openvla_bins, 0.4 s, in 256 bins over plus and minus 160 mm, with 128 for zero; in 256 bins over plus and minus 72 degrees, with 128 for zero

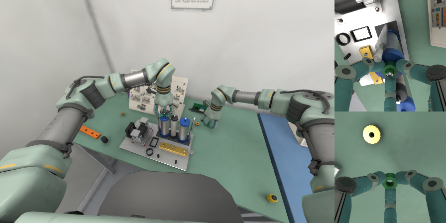R 262 83 712, 0 70 72, 99 10 -11, 16, tips 0 -17 146, 14 8 146, -13 8 146. L -14 12 592, 1 69 72, 6 -72 69, 21, tips 0 18 146, 16 -9 146, -16 -9 146. Base. Camera 1493, 0 -70 -72

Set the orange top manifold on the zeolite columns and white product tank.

85 83 85 128 120 120 3 128 128 128 128 128 128 128 128 128 118 93 93 128 114 114 105 128 144 128 141 120 128 114 120 128 128 128 128
